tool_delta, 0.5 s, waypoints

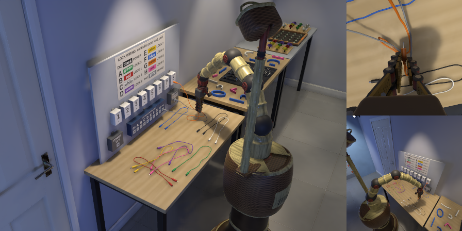R 206 1355 2223, -5 100 5, 73 1 68, 10. Base. Camera 1453, 1 54 84, 100 -1 0

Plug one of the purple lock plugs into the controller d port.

R528615515493499583490 B500500500
